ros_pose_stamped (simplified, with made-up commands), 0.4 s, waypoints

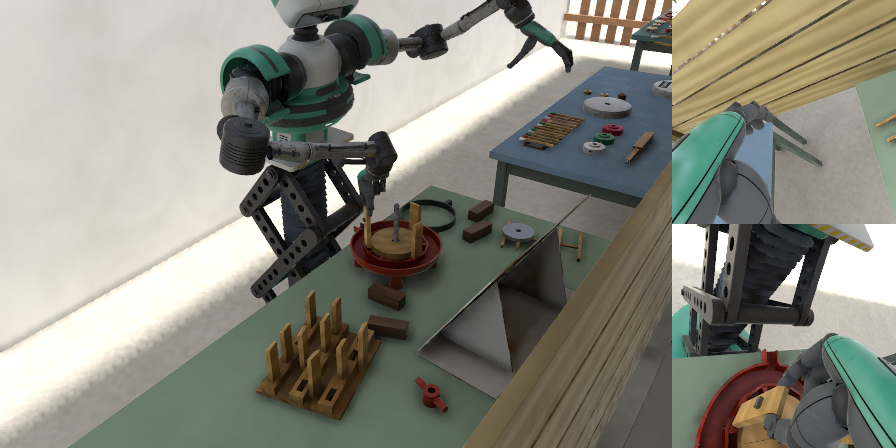R 292 -107 944, 6 -6 -100, -76 65 -8, 14, tips 15 25 124, 16 65 125, 7 45 63, -10 42 56, -22 42 51. L 485 457 1193, -1 0 -100, -94 -34 1, 96, tips 15 32 111, 21 -125 111, 4 -125 113, -12 -126 108, -30 -122 88. Base. Camera 1064 -1177 1695, -54 66 -52, 78 62 -3
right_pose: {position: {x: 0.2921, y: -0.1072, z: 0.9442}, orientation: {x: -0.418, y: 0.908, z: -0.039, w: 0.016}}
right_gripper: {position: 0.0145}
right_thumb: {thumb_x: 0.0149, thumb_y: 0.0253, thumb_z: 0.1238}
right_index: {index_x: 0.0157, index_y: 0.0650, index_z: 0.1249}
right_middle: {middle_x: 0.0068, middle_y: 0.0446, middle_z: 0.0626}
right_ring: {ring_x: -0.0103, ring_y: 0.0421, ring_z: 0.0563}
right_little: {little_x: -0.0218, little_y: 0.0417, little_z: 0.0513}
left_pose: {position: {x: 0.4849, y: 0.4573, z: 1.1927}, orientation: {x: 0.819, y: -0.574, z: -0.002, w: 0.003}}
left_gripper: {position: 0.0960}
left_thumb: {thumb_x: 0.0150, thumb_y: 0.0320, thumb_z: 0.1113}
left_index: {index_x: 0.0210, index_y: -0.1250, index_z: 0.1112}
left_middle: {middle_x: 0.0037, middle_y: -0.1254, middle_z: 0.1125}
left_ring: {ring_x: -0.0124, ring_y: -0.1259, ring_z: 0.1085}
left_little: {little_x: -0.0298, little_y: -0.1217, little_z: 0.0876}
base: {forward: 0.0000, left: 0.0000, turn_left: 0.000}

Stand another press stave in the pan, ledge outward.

right_pose: {position: {x: 0.2939, y: -0.1033, z: 0.9341}, orientation: {x: -0.415, y: 0.909, z: -0.044, w: 0.017}}
right_gripper: {position: 0.0001}
right_thumb: {thumb_x: 0.0169, thumb_y: 0.0455, thumb_z: 0.1181}
right_index: {index_x: 0.0185, index_y: 0.0458, index_z: 0.1182}
right_middle: {middle_x: 0.0069, middle_y: 0.0447, middle_z: 0.0626}
right_ring: {ring_x: -0.0105, ring_y: 0.0423, ring_z: 0.0562}
right_little: {little_x: -0.0214, little_y: 0.0417, little_z: 0.0512}
left_pose: {position: {x: 0.4847, y: 0.4572, z: 1.1926}, orientation: {x: 0.819, y: -0.574, z: -0.002, w: 0.003}}
left_thumb: {thumb_x: 0.0151, thumb_y: 0.0319, thumb_z: 0.1115}
left_index: {index_x: 0.0209, index_y: -0.1247, index_z: 0.1117}
left_middle: {middle_x: 0.0038, middle_y: -0.1252, middle_z: 0.1118}
left_ring: {ring_x: -0.0125, ring_y: -0.1265, ring_z: 0.1086}
left_little: {little_x: -0.0298, little_y: -0.1218, little_z: 0.0876}
base: {forward: 0.0000, left: 0.0001, turn_left: 0.000}
